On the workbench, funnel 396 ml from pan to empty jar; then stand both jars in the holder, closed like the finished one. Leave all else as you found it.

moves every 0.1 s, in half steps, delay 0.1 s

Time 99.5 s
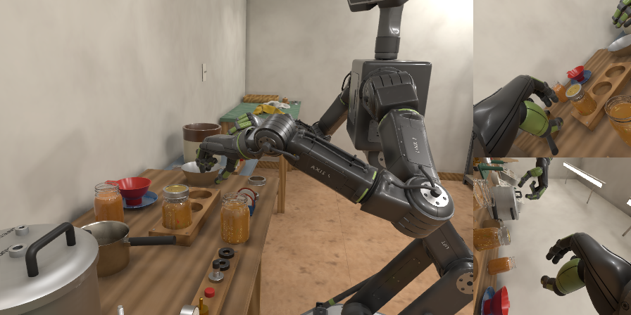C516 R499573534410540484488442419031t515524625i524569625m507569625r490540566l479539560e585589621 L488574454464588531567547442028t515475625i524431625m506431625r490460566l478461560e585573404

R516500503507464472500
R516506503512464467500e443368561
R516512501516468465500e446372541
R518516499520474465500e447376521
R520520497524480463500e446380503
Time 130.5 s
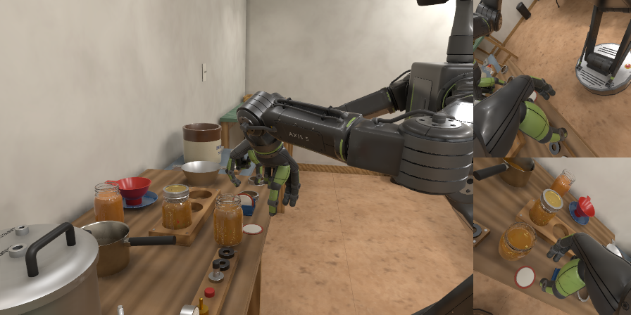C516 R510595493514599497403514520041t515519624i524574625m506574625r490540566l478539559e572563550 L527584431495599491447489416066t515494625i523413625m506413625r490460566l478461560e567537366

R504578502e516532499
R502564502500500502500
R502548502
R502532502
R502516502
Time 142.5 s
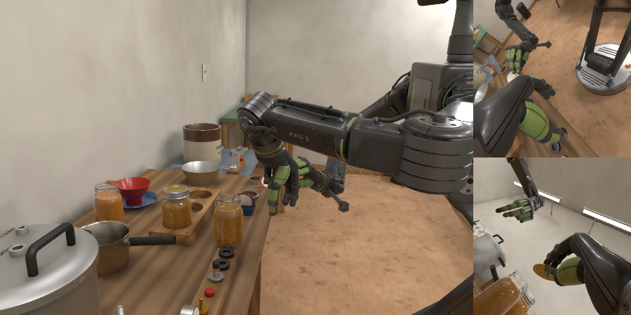C516 R534591490408515464503411455000t515542624i524554625m506555626r490542556l478542551e605577584 L527584431495599491447489416066t515494625i523413625m506413625r490460566l478461560e567537366

R496460504520496509500e489462523
R496460502522494509500
R496460502522494509500
R496458502523494511500
R496462502521494511500
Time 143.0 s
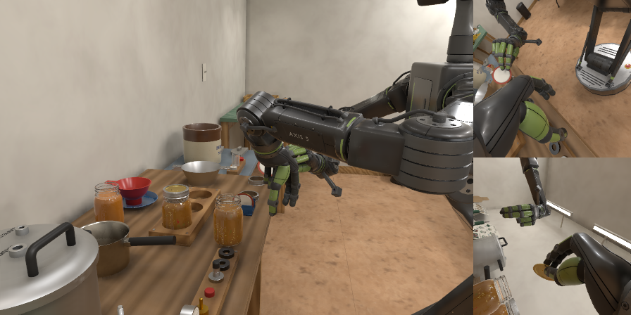C516 R532581491408515463512423438000t515542624i524554625m506555626r490542556l478542551e603567590 L527584431495599491447489416066t515494625i523413625m506413625r490460566l478461560e567537366

R496476504523496511500
R496490502523496511500
R496496502523494511500
R496498502525494511500
R496498504525494511500
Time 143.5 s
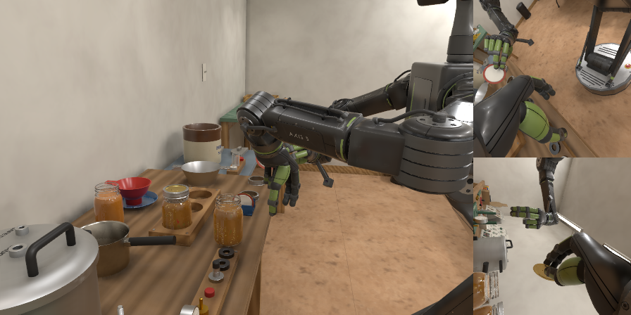C516 R530576491409514461523439424000t515542624i524554625m506555626r490542556l478542551e601560593 L527584431495599491447489416066t515494625i523413625m506413625r490460566l478461560e567537366

R496498502525494511500
R496500502525496513500
R496498502525496513500
R496498502525494513500
R496498502525494511500
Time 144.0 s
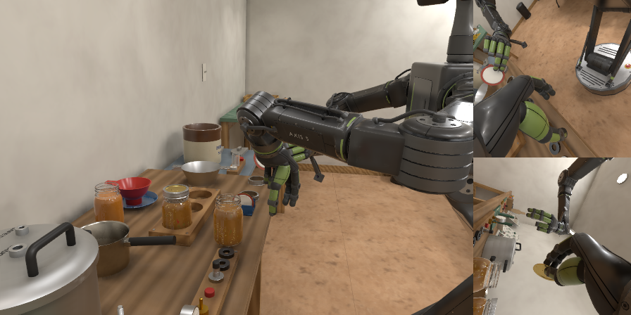C516 R529577491409513460532462413000t515542624i524554625m506555626r490542556l478542551e600554595 L527584431495599491447489416066t515494625i523413625m506413625r490460566l478461560e567537366

R496498502527496511500
R496496502527496513500
R496496502527494513500
R496498502527494513500
R496498502525494513500
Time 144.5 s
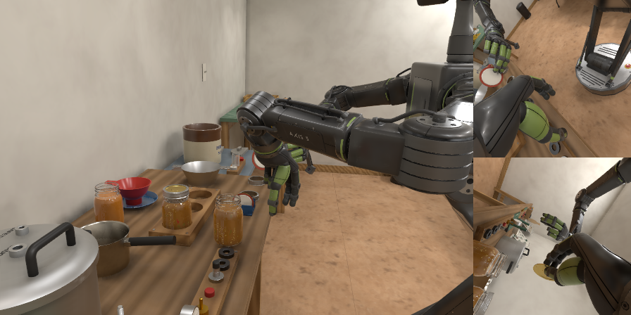C516 R527577492410513459540489409000t515542624i524554625m506555626r490542556l478542551e598547595 L527584431495599491447489416066t515494625i523413625m506413625r490460566l478461560e567537366

R496498502527494513500
R496498502527496515500
R498498500527496515500
R498498500527494515500
R496496500527494515500
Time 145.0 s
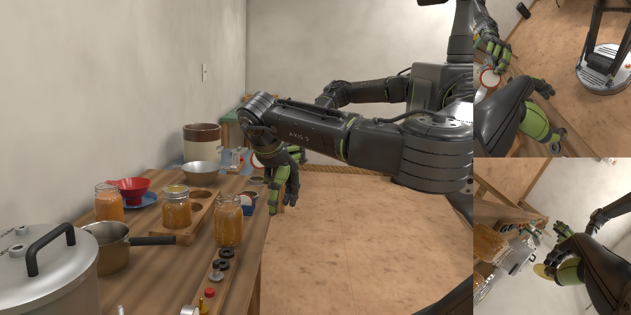C516 R525577492410512458544517412000t515542624i524554625m506555626r490542556l478542551e596543595 L527584431495599491447489416066t515494625i523413625m506413625r490460566l478461560e567537366

R496498502529496513500
R498498502529496513500
R498496502529494515500
R496496502527494517500
R496498502529496515500
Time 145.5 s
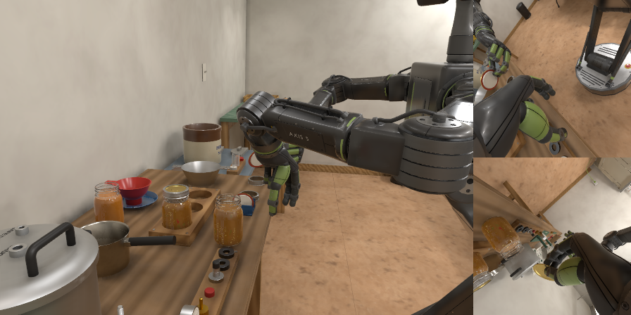C516 R524576492411511456544546423000t515542624i524554625m506555626r490542556l478542551e594538594 L527584431495599491447489416066t515494625i523413625m506413625r490460566l478461560e567537366

R496498502529496515500
R496496502529496517500
R496498502529496517500
R498498500529494515500e483480487
R498498500529494515500
